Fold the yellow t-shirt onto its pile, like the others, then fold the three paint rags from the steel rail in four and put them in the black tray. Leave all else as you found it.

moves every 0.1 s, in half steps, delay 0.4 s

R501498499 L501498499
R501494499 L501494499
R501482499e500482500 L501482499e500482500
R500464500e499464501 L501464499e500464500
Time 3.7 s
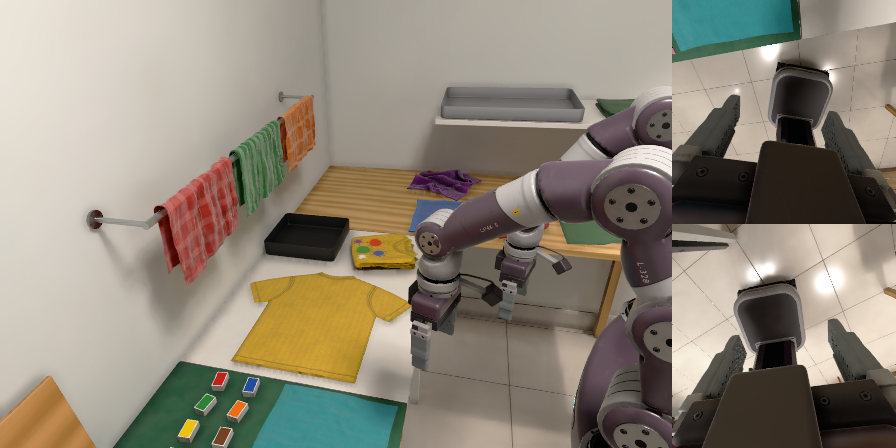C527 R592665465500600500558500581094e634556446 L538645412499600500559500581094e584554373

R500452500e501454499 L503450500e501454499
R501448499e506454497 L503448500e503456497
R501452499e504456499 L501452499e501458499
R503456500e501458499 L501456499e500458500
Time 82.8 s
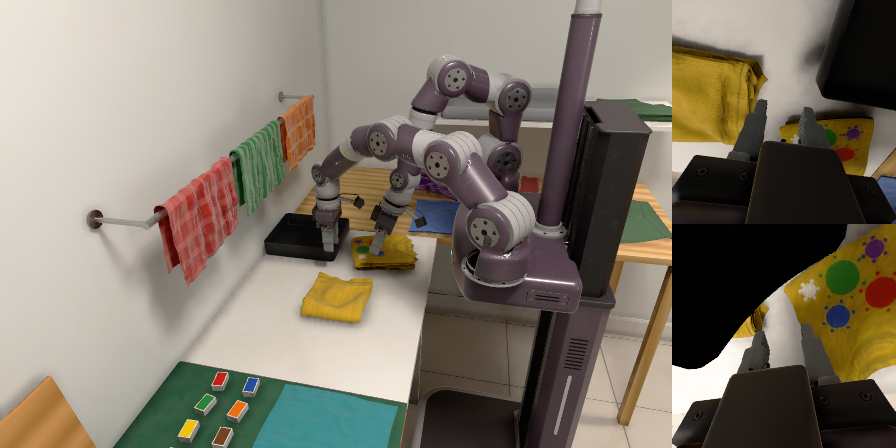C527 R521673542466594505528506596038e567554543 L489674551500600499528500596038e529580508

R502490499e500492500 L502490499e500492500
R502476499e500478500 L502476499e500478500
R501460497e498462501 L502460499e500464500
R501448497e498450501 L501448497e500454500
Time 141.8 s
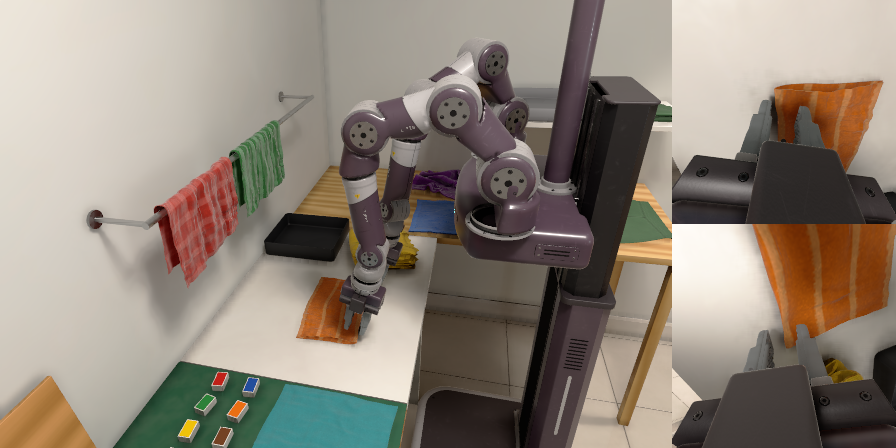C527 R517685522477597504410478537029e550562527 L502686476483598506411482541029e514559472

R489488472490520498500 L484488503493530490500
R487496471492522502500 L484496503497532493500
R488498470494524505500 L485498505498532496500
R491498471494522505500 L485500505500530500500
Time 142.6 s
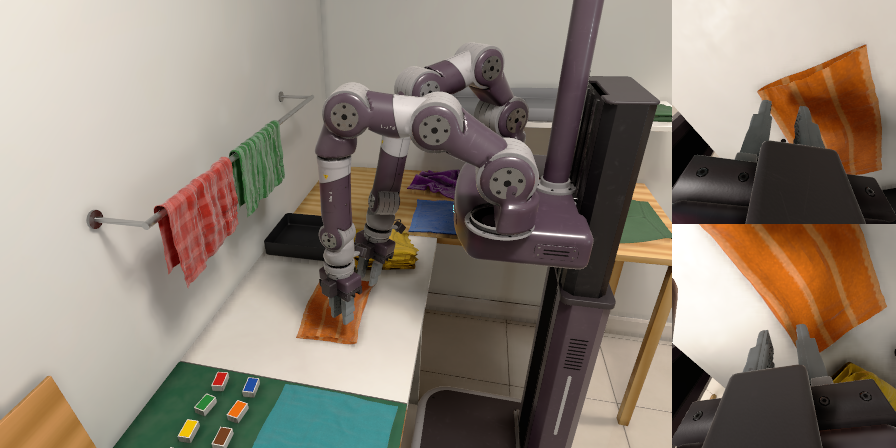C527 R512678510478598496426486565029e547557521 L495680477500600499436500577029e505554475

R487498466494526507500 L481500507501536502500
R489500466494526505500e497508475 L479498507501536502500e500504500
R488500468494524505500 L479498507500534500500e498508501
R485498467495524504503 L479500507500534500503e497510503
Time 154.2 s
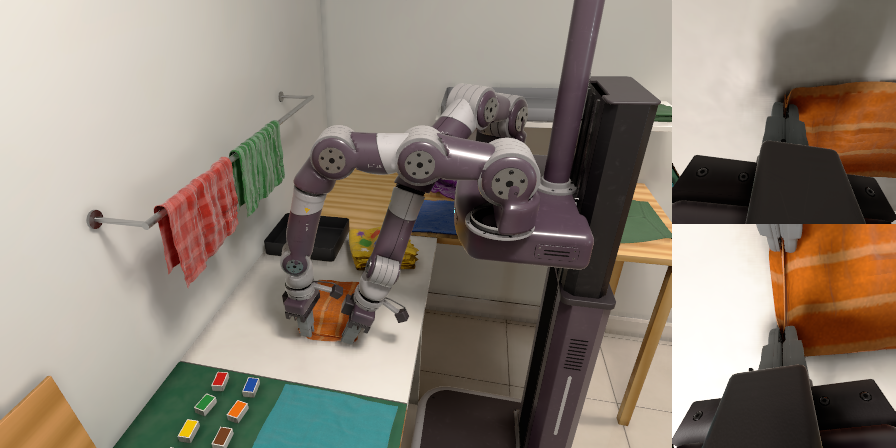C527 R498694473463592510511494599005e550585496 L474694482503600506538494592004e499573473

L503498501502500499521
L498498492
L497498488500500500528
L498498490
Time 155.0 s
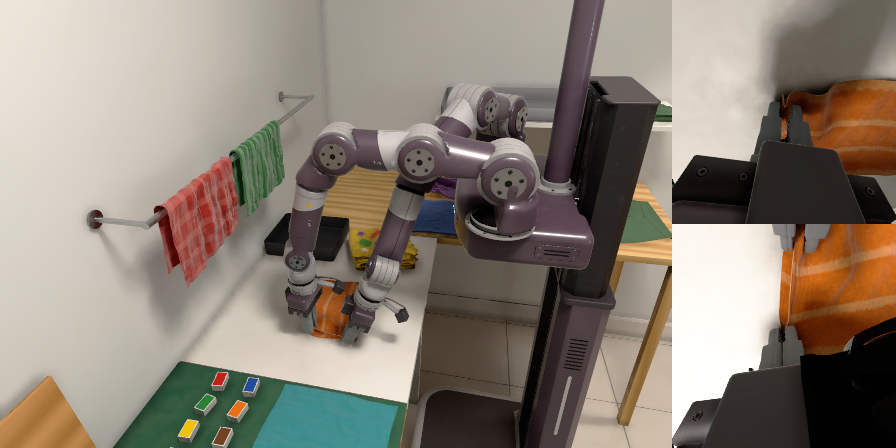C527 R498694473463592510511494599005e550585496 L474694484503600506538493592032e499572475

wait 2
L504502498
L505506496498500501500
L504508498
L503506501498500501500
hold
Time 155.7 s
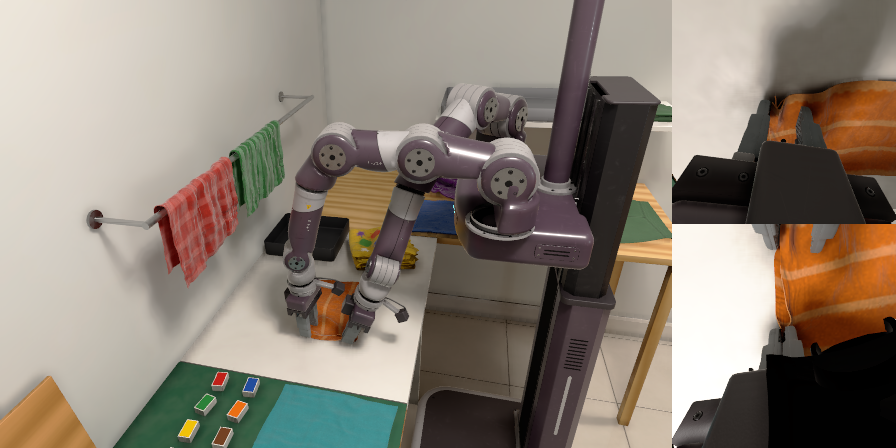C527 R498694473463592510511494599005e550585496 L474694484503600506538493592032e499573474

hold
hold
L503500501500500500493
hold
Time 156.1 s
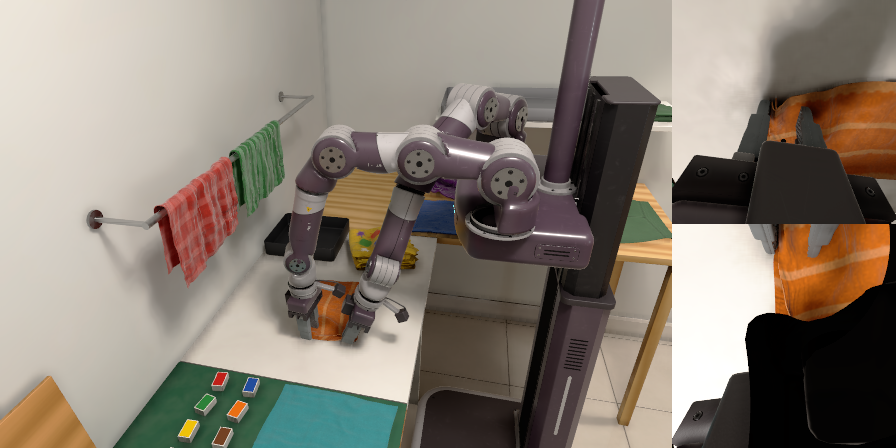C527 R498694473463592510511494599005e550585496 L475696483502600505538495592032e499574474

hold
hold
L503500501500498500493
L502500504502498499500
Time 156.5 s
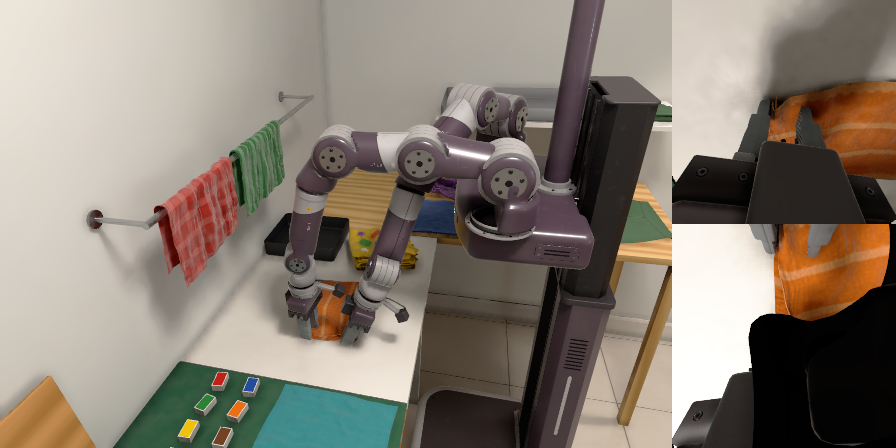C527 R498694473463592510511494599005e550585496 L475696483502600505538495592025e499574474

L502500504504500498493
hold
hold
hold
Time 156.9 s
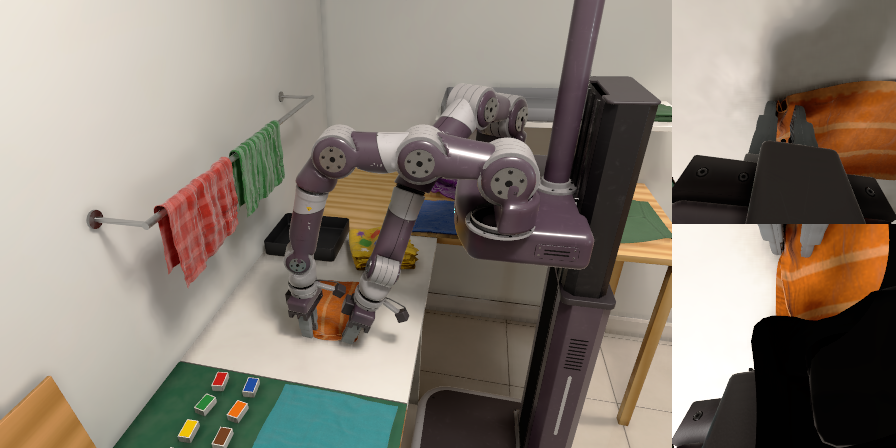C527 R498694473463592510511494599005e550585496 L475696483502600506538494592018e499574474

L503500501500500500494
L503500501500500500494
hold
hold
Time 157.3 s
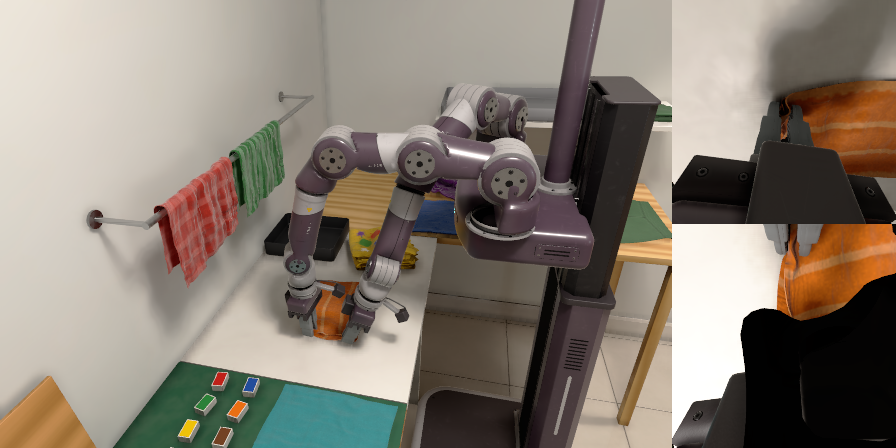C527 R498694473463592510511494599005e550585496 L475696483503600507538493592012e499574474

hold
L503500501500500500490
hold
hold
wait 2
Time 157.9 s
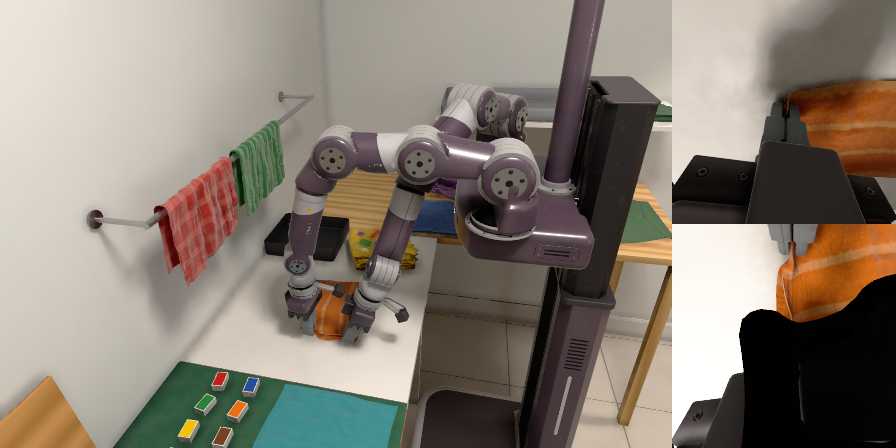C527 R498694473463592510511494599005e550585496 L475695483503600507538493592005e499574474

R502500504
R503494505498500501500 L502492504498500501500
R504486509496500500500 L503484507
R505478511496500500495 L502478510
R504472514496500500500 L505474511
R504470514496500502500 L503470512498500501500
R506472513496500502500 L503470512
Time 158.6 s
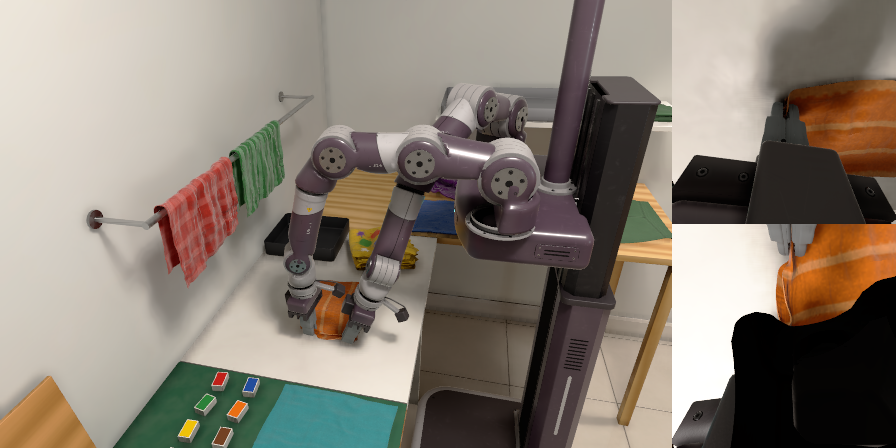C527 R499694474463593509511495599004e550584497 L475695484503600506538493592005e499572475

R505476511496500500500 L502474510
R504480509496500500500 L502480508
R503488507
L503496501
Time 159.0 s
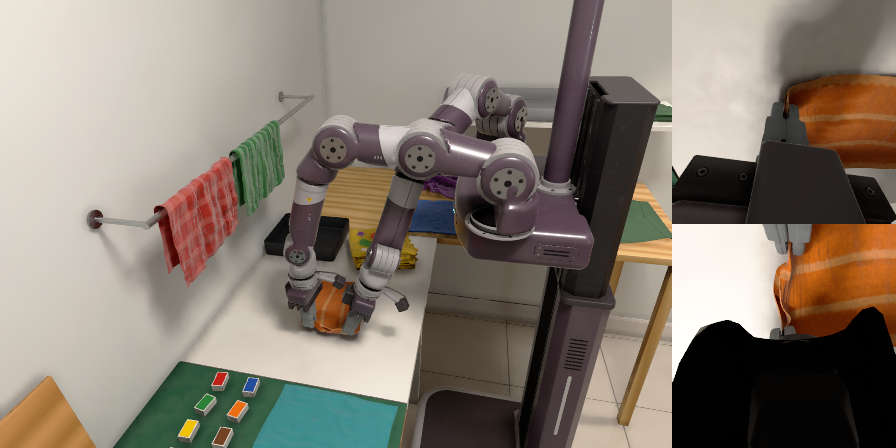C527 R499688476463593506511498599004e550577500 L475689486502600505538494592005e501567476

hold
hold
hold
hold
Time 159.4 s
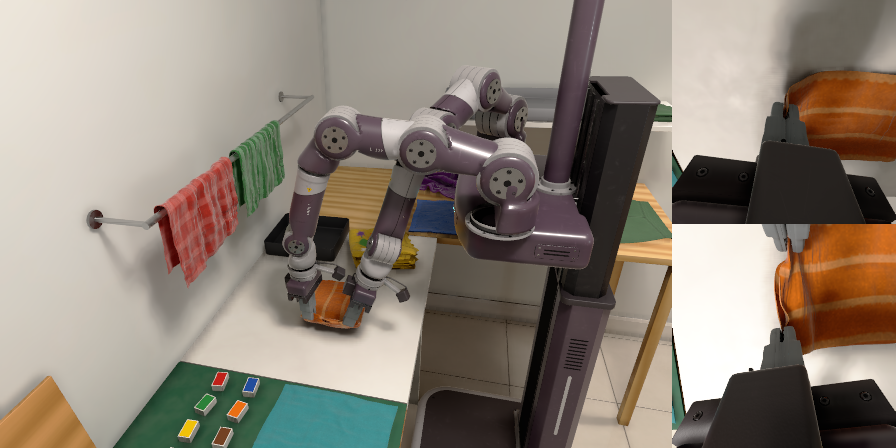C527 R499685478463593504511500599002e550574501 L475686487502600505538494592005e501565477

R503488505 L503486505498500501500
R504476509497500499500 L503474512
R505468515496500500500 L504466518498500501500
R507468521496500500500 L506464522
R507468525495500498500 L505464526498500501500
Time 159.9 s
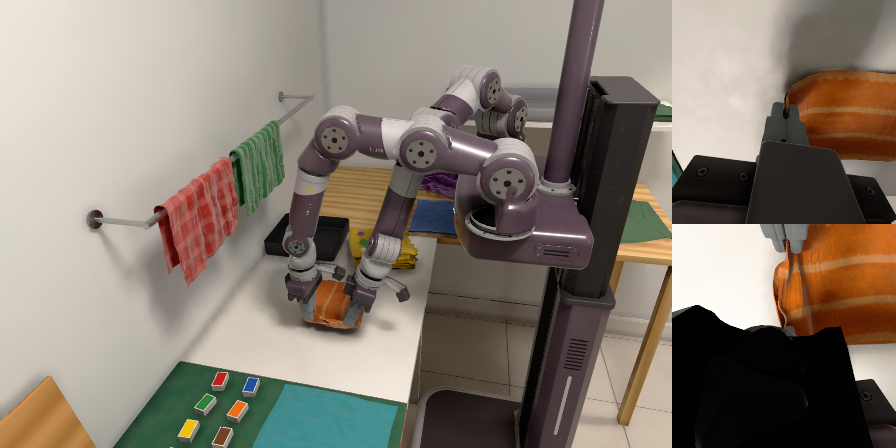C527 R499684478463593504511500599002e550573501 L475685487502600505538495592005e501564477

R508468532495500498500 L506466532
R511472539495500498500 L508470541498500501500
R513474547495500498500 L510474546496500502500
R514476555 L511478552496500502500
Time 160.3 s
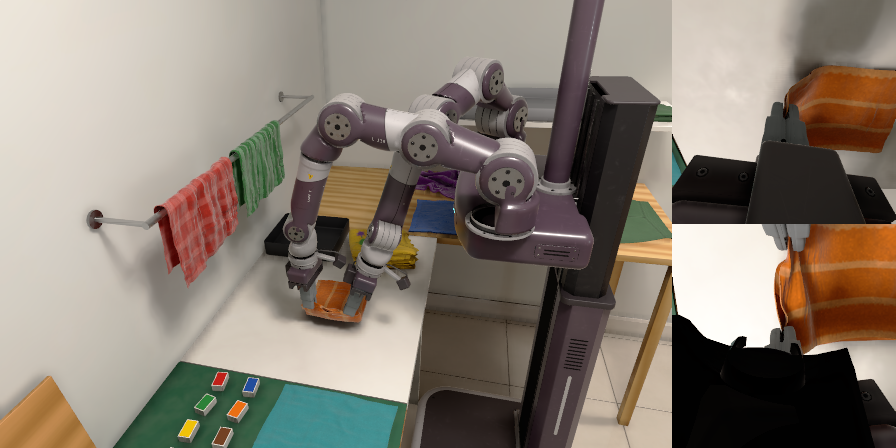C527 R500678482463593500511504599002e551566505 L476678492502600504538496592005e504558480

R517482561497500497500 L513484558496500502500
R516494559 L515494557495500503500
R515504557499502498500 L512504556495500503500
R513516553 L511516552495500503500
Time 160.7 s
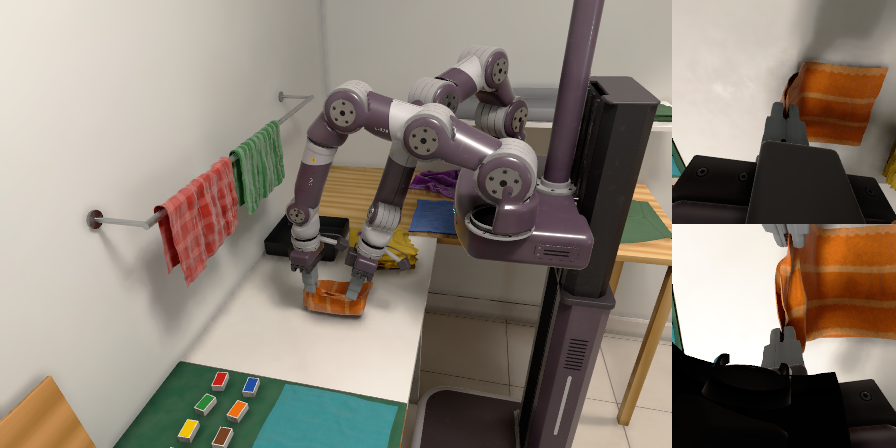C527 R502672492464593497510507599002e553559514 L477673501501600502538498593005e508554487

R514526551499500498500 L512526550495500503500
R515532546 L513532547495500503500
R514534544 L511532543495500504500
R512532541502500499500 L509532538495500504500
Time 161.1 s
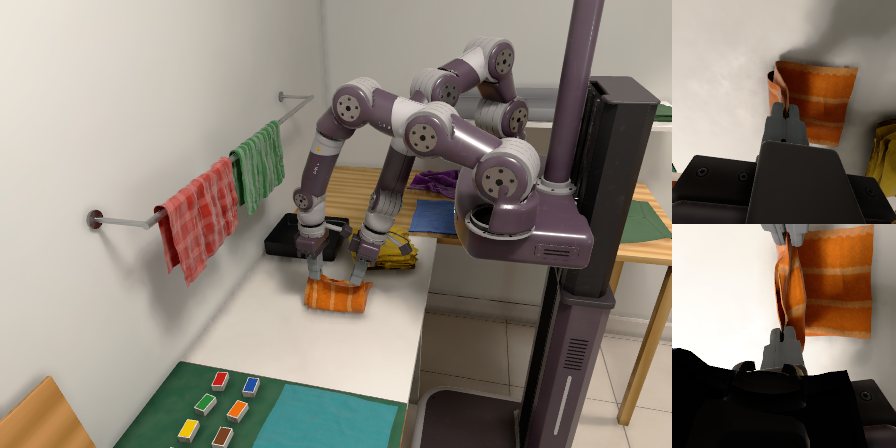C527 R505673504466594496511509599002e555558522 L480674513499600497538503592005e512557496

R512530536 L509530533495500504500
R510530531501500497500 L507530530495500504500
R508530527 L508530527496500502500
R508528523502500499500 L506530523496500502500
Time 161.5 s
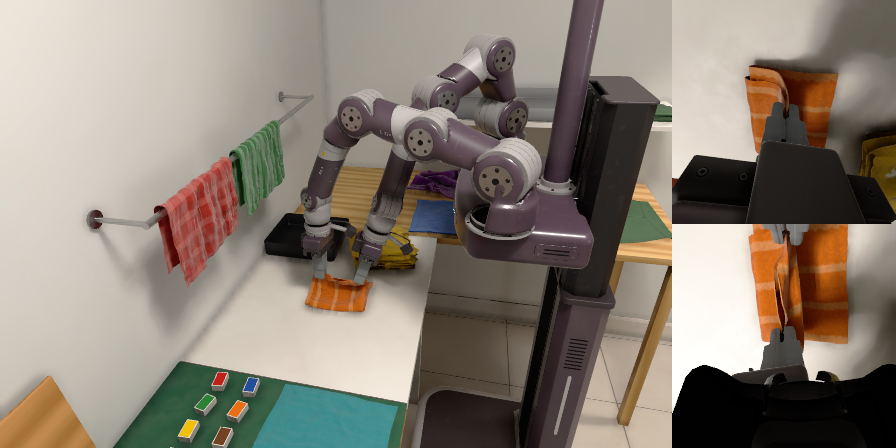C527 R507680514467594495511509599002e557565528 L482681523497600493538508592005e514565504

R507526519 L504528518497500503500
R507522515 L504524514497502503500
R505518511 L505518511
R505510506501500497500 L503510505499500503500
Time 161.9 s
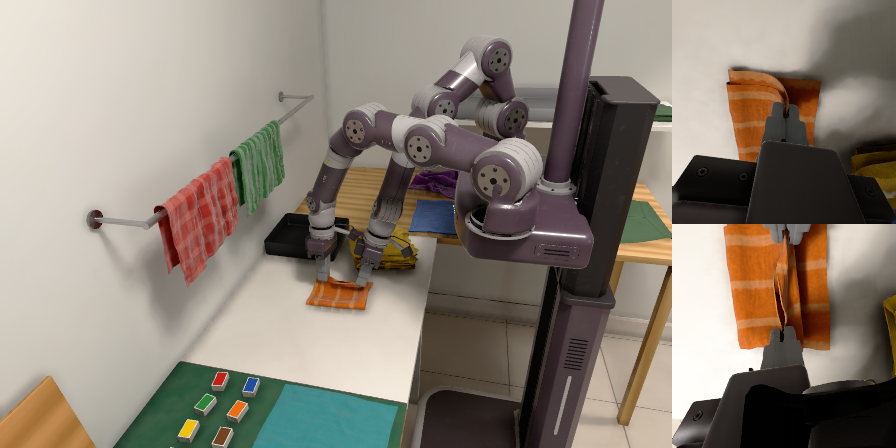C527 R509687520468595496511508599002e557570532 L483688529496599489537512592005e516574509

hold
R502498499
hold
R503498501
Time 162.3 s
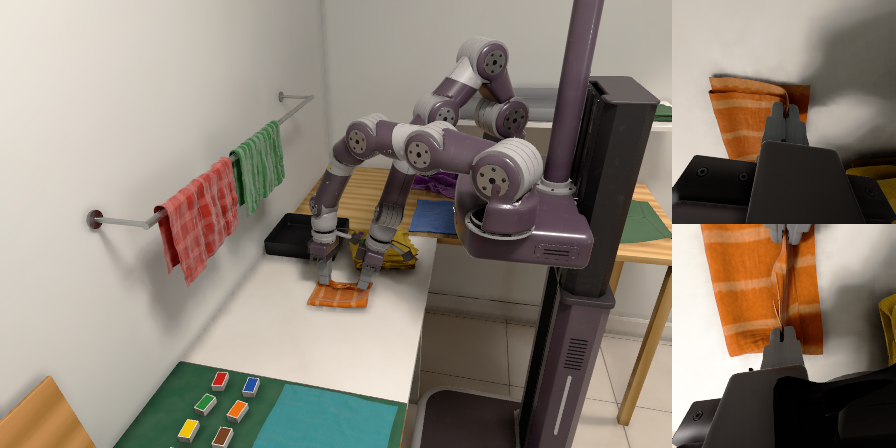C527 R510691522468595497511507599002e558575533 L484692531496599487538513592005e518579511

R505500506 L501500502
R505500511500500500511 L502502504501500502510
R505500511 L502502504
R505500511499500498516 L502502504501502502521
R505500511 L503502507
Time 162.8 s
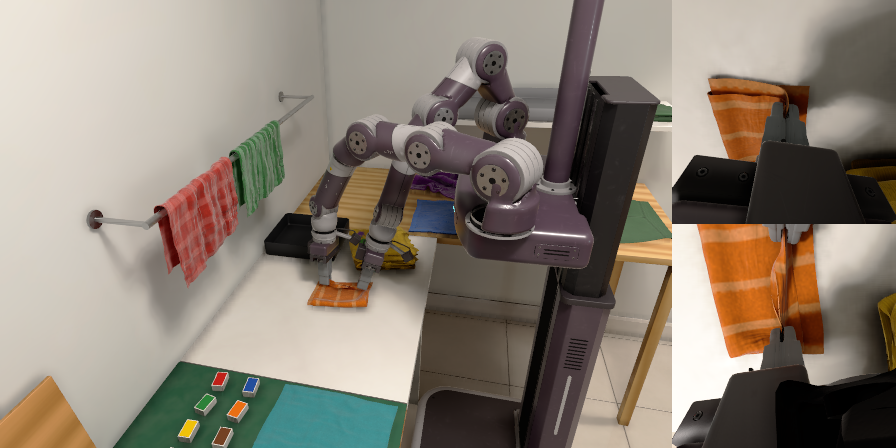C527 R510691523468595497511507599002e558574534 L484692531496599487537514592005e518580511

R506500513500500500500 L505502511503500501500
R507500515503500501500 L506500513506500499500
R508498516 L505498515509500500500
R508498518503500501500 L507498519509500500500
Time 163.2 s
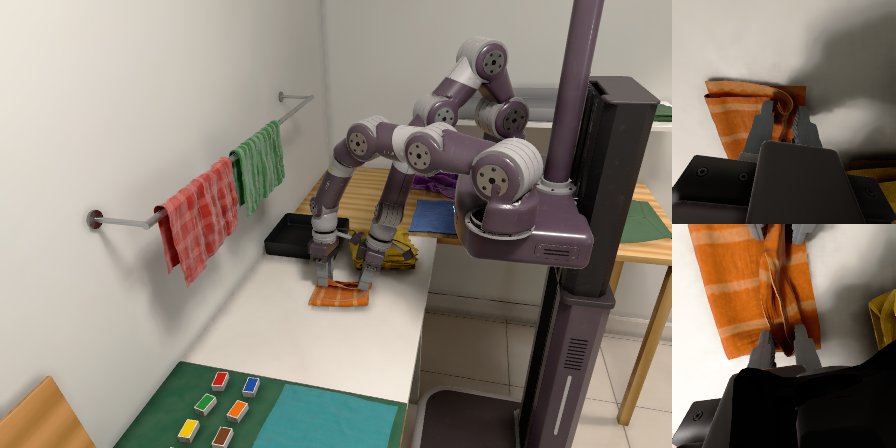C527 R510692525469595497511507599026e558575535 L484692532496599487538514592026e518581511

R507496519503500501503 L507496521508500498503
R508488518503500501500 L507488519508500498500
R508478516504500500500e491474504 L505478515508502498500e502492499
R506474508 L501468506
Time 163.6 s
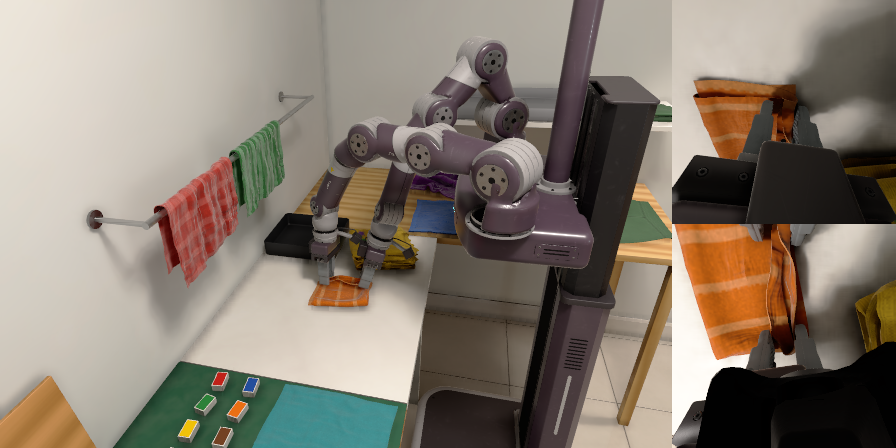C527 R511692529469595499511505599026e558574536 L485693536497600491537510592026e518581512

R503470501 L494460496504504498500
R501468497502500499500 L491456491504504498500
R498468496 L491454489504504498503
R497470495501500497500 L489454485504506498500
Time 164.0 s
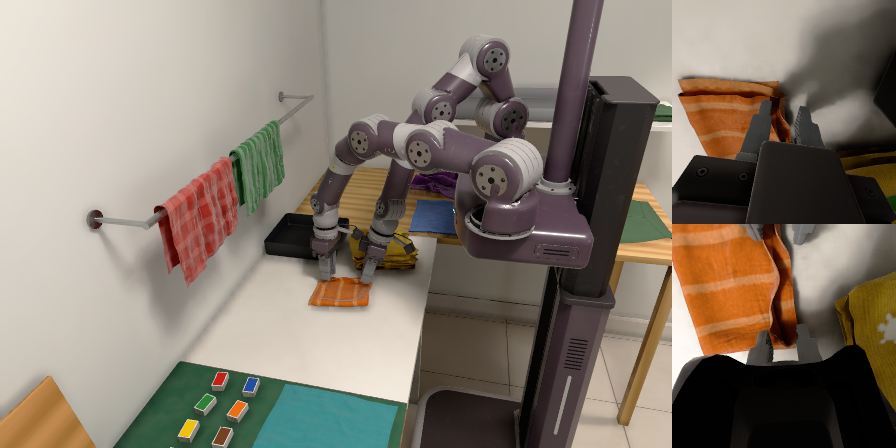C527 R512689532469595501511502599029e557569537 L486690539498600496538504592029e519578511

R497472493501500497500 L487454482502506499500
R496476491 L488454479502508499500
R496482491504500498503 L487456477501512497503
R493488485504502498500 L485458472501516497500
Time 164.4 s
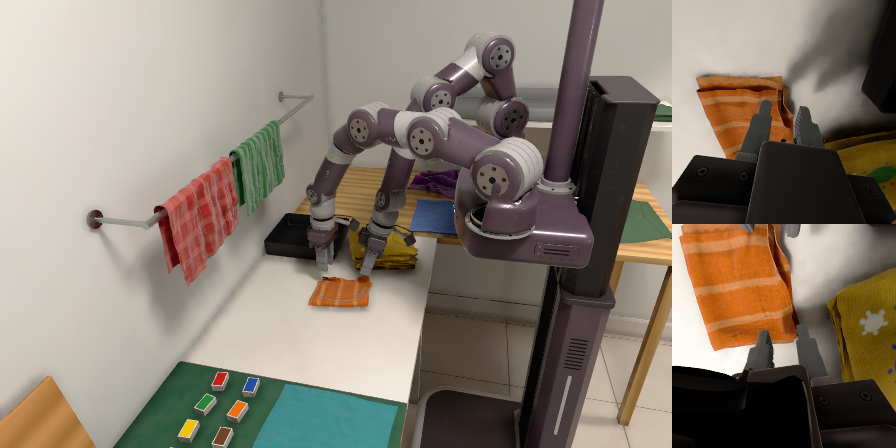C527 R512682532469595502511501599029e556563537 L484681538499600499541502591032e518569508

R488492479502504499500 L484458465500520500500
R484494474502504499500 L484458461500520500500
R483494468503504497500 L484460457500520500500
R480494465 L486460449500522500500
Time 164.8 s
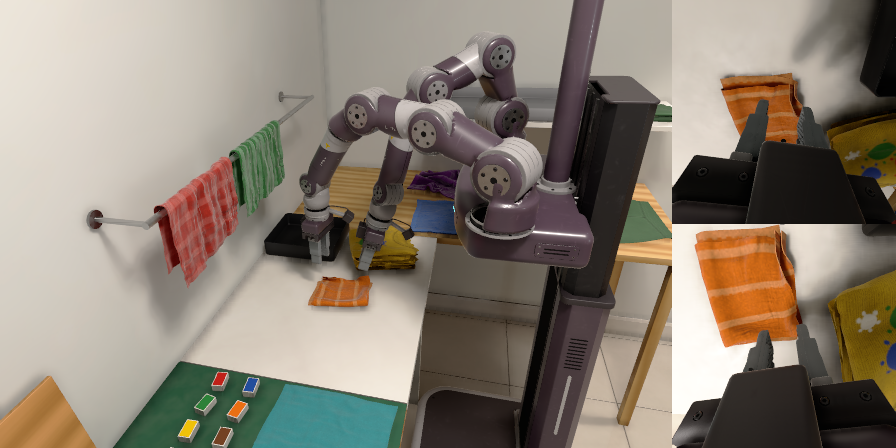C527 R511678530471596504511500599032e552558534 L481671533500600500548500588035e516560504

R477494464502504499500 L486460445498522501504
R478496466502504499500 L485462443498520501500
R480498470502504499503 L485464439499520498500
R479502472502504499500 L484466437499520498500
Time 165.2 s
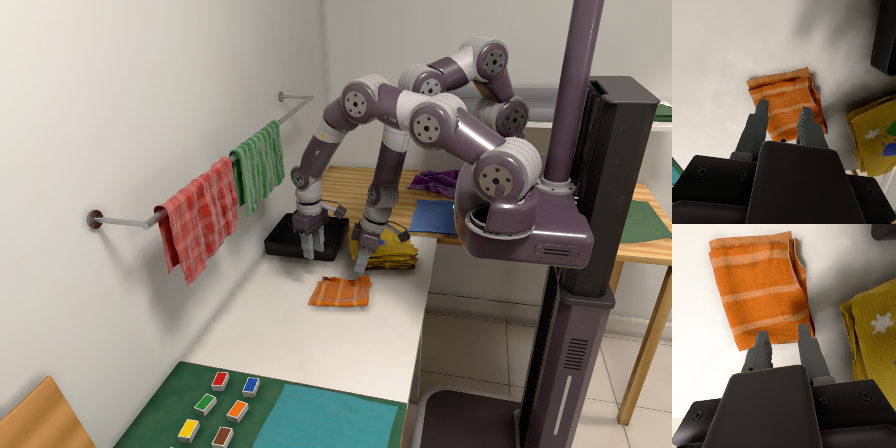C527 R507677524473596506514498599032e545556528 L477663524500600501561499579035e515552497

R476506476502504499500 L485470434500520500500
R475508479502502499500 L486472432498520501500
R474510481502502499500 L485474430498518501504
R475512483502504499500 L486476432500516500500
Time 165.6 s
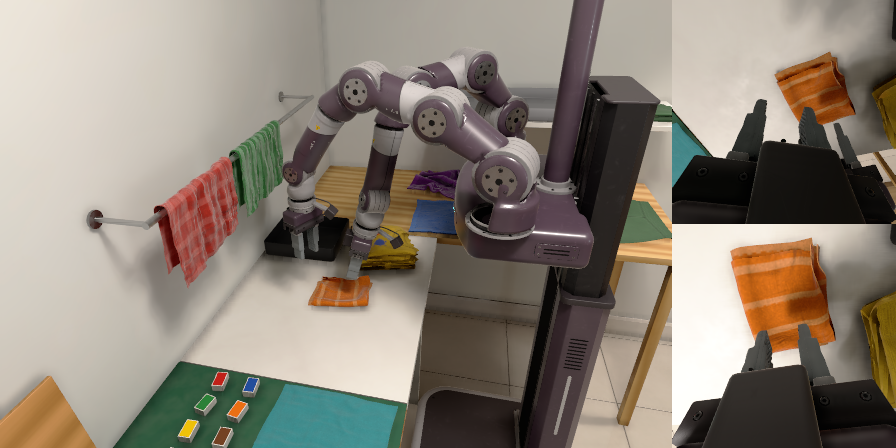C527 R502677517474596508517496598035e540556521 L473655511500600501573499569039e514545489

R475514485 L487480433500516500500
R476512487500502500500 L488482435498516501500
R478512490500502500500 L489484441498514501500
R487506495 L494490463
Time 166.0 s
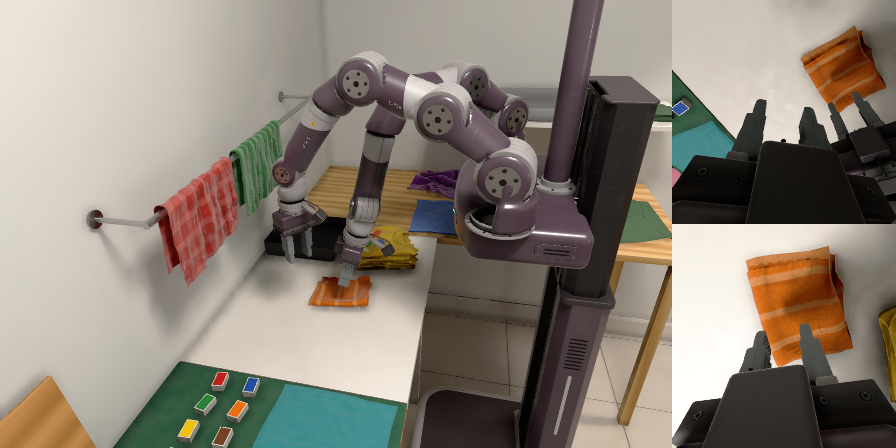C527 R496679513476596511519494598035e535560517 L470649497500600501582500558043e513540479

hold
hold
R503498501
hold
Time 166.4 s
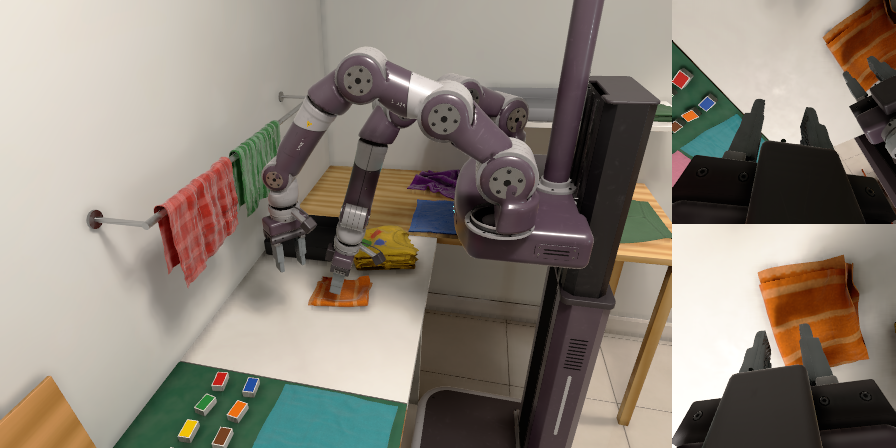C527 R491682510477597512521493597035e533564516 L466646483500600501587500548043e513537472

hold
R501502502500498500500 L503498501500502500500
R502508504500496500500
R503514505500494500500
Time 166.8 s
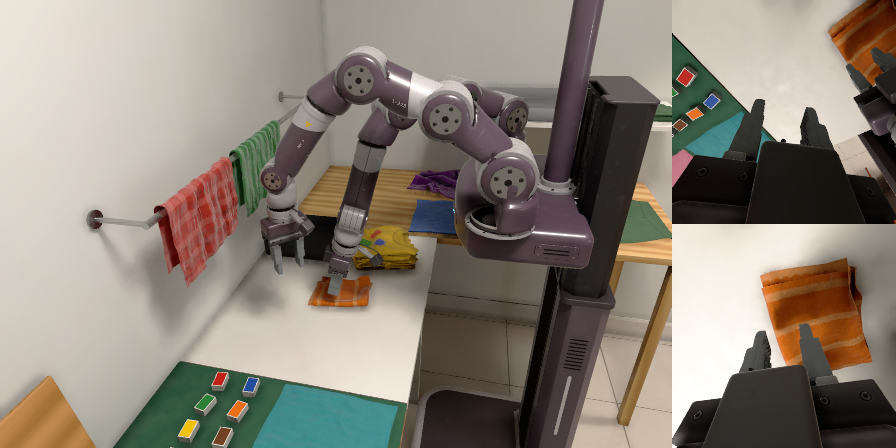C527 R491682510476596512521494598035e533564515 L467646483500600500587500548043e513537472

R503520507501492502500
R503526505501490502500
R502528504500490500500
R501530502500492500500
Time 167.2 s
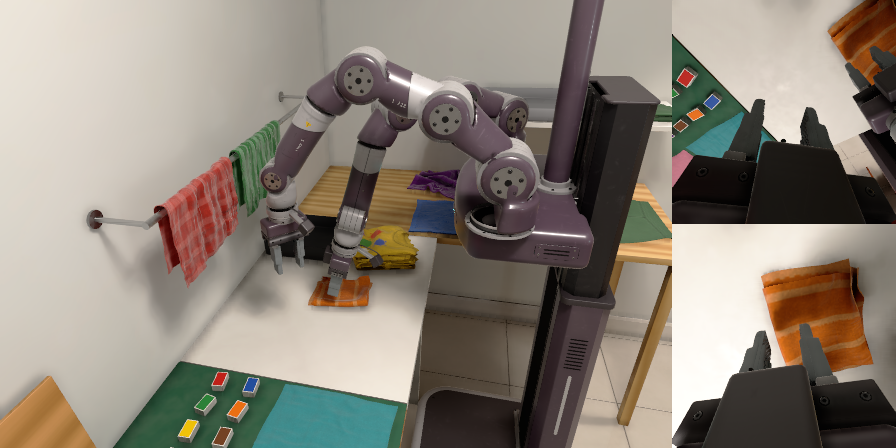C527 R491684510476596511519493598035e532566516 L467646483500600500588500548043e513537472

R503530501
R503524501
R503518501
hold
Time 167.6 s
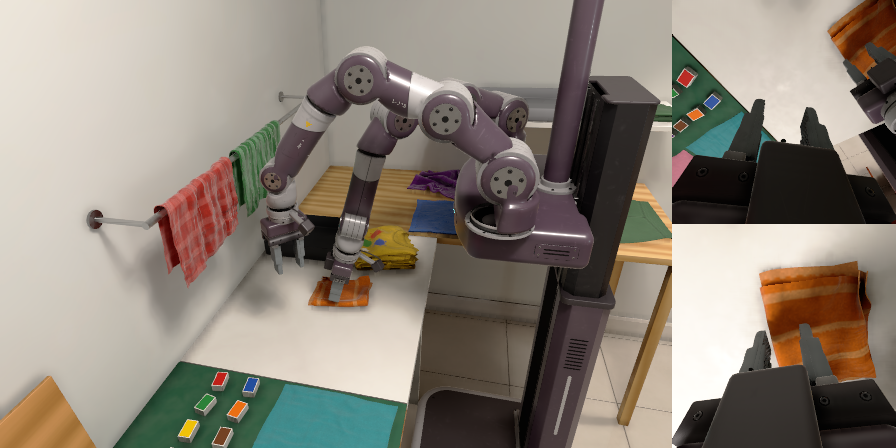C527 R491690511475596510512493599035e531572516 L467646483500600500588500548043e513537472

hold
hold
R503500501500498500495
hold
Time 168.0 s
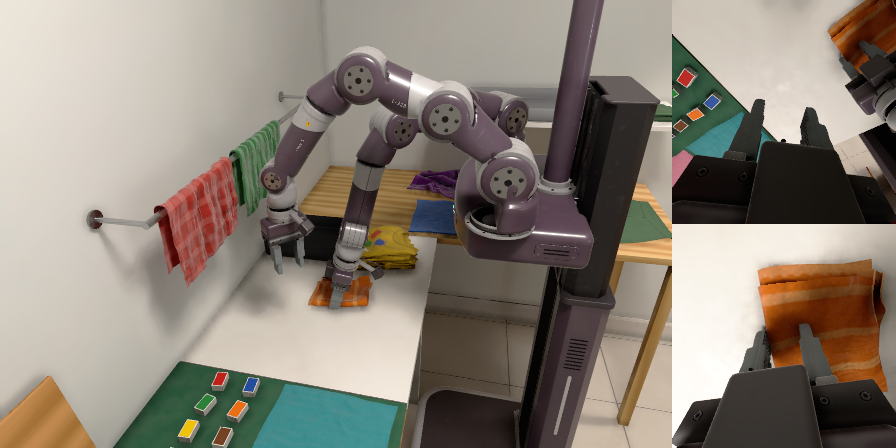C527 R491695511475596510511493599035e531575516 L467646483500600500588500548043e513537472

R503500501498500501500
hold
R503498501500500500492
R503498501500500500500
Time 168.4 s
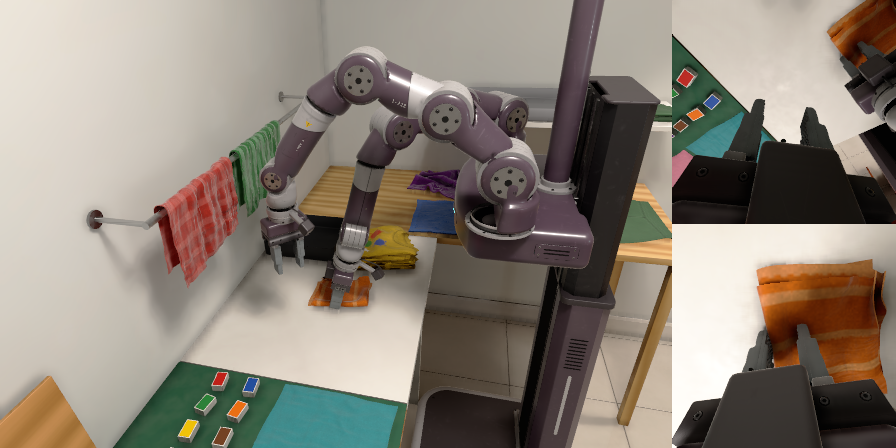C527 R491695511475596510511493599030e531576516 L467646483500600500588500548043e513537472

hold
hold
hold
R503500501500500500495
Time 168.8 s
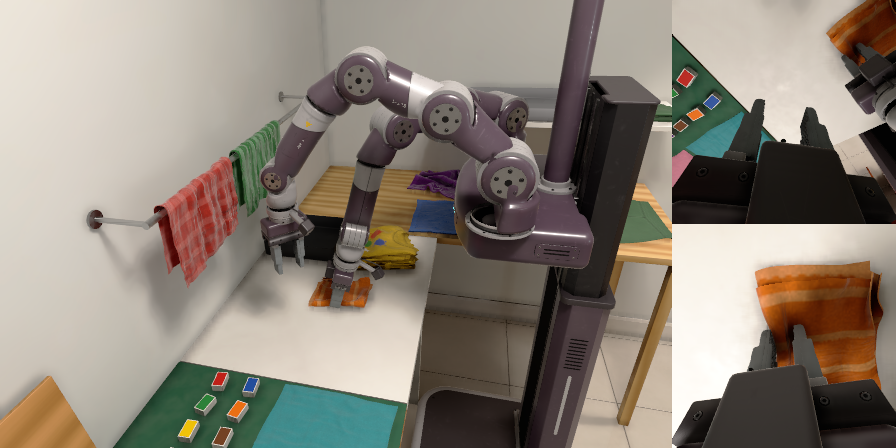C527 R491695511475596510511493599023e531575516 L467646483500600500588500548043e513537472

hold
hold
hold
R501498502498500501493
hold
